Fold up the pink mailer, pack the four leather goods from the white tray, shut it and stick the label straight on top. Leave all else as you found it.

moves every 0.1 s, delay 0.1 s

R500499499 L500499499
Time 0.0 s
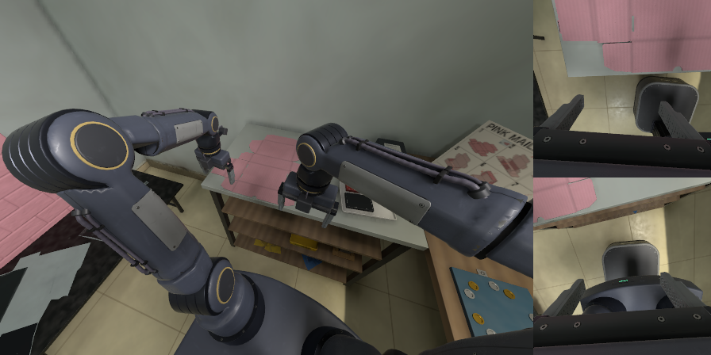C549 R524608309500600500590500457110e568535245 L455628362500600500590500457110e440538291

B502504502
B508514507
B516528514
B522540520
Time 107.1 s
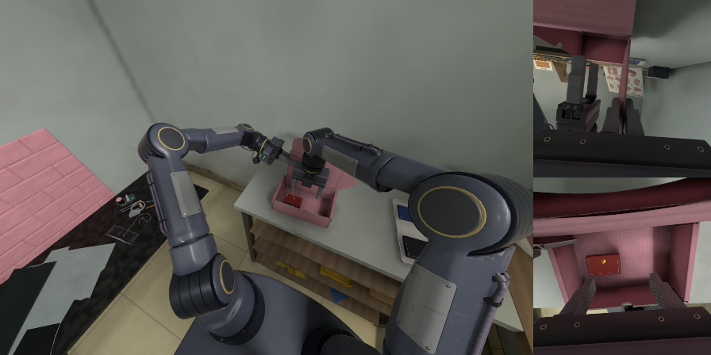C549 R539634346500600501592500461079e564550277 L530618370587526459541504591007e437570334

R549499477
R550499477
R550498477
R549498477
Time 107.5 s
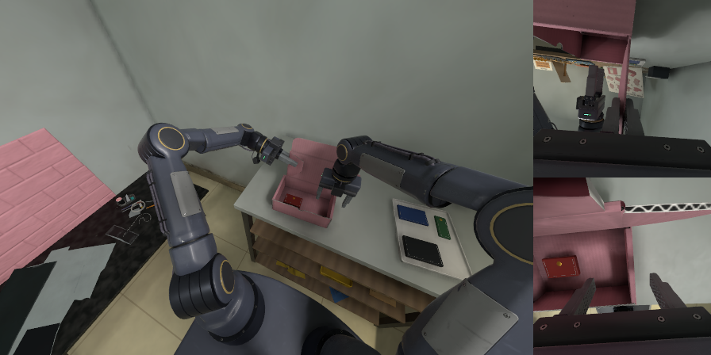C549 R559633337500600501592500461079e575545267 L530618370587527459541504591007e437570335

R551499476500504500500
R550501476500509500500
R548503476500518500500
R545505477500524500500
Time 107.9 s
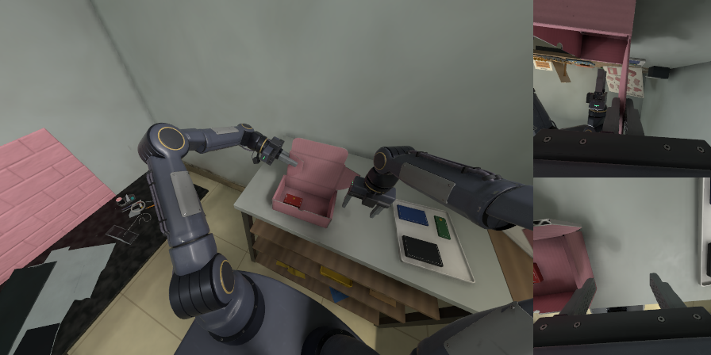C549 R580633327500600501588501453079e583542256 L530618370587527459541504591007e437570335

R541506478500529500500
R537507480500531500500
R535507480500531500500
R535507481500531500500
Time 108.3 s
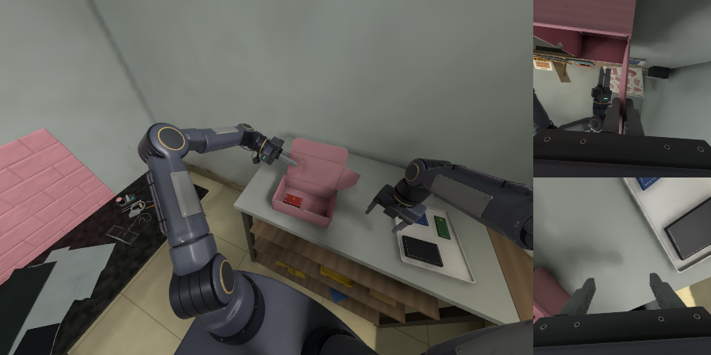C549 R597636319500600501561501421079e586541250 L530618370587527459541504591007e437570335

R534507481500531500500
R534507481500531500500
R534506481500531500500
R533506482500531500500
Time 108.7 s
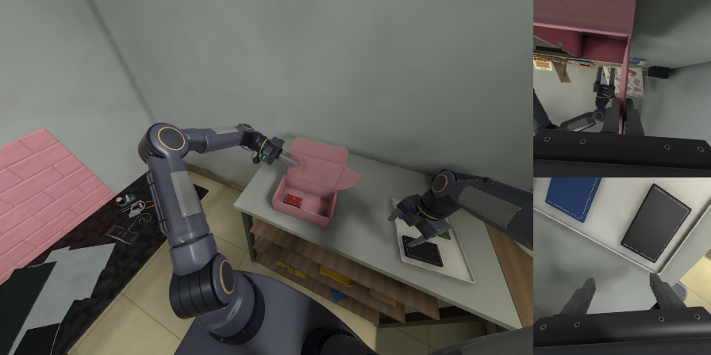C549 R611639311500600501521501402079e588541247 L530618370587527460541504591007e437570335

R533507482500531500500
R531507483500528500500
R525505486500522500500
R517503490500516500500
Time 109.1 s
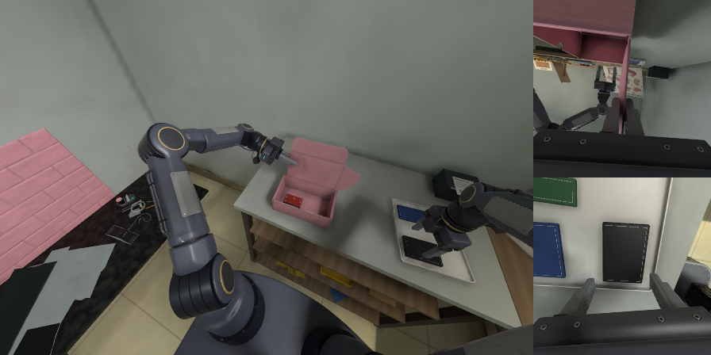C549 R625642304500600501478501402079e590542247 L530618370587527460541504591007e437570335

R509501494500508499500
hold
R500499499500500500500
hold
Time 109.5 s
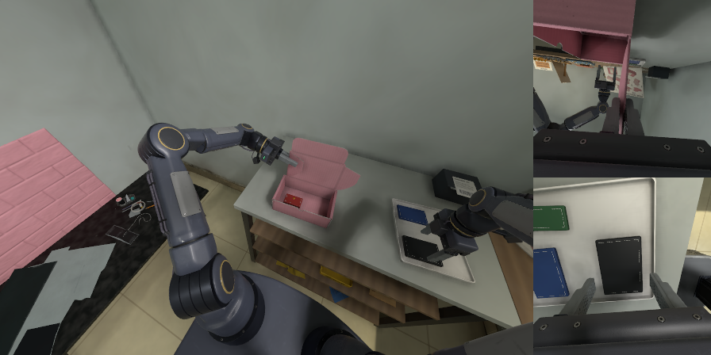C549 R628643302501600501468501405079e591542247 L530618370587527460541504591007e437570335

hold
R499507499500500500506
R500513499
R501515499
